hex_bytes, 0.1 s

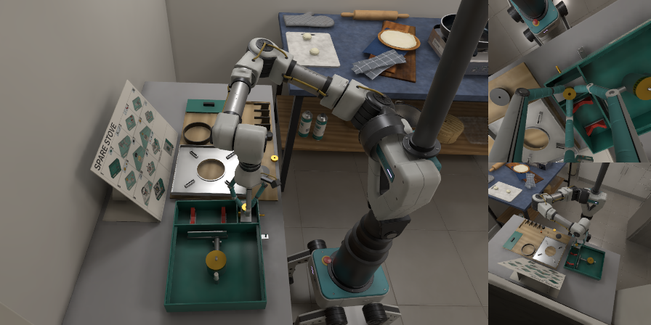R 39 872 586, 0 100 -1, -85 -1 -53, 22, tips 0 -17 199, 14 9 199, -15 9 200. Base. Camera 963, 3 75 66, 100 -4 0

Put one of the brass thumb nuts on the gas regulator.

7FD80381B800802839F62800800800800800800800800800800800800
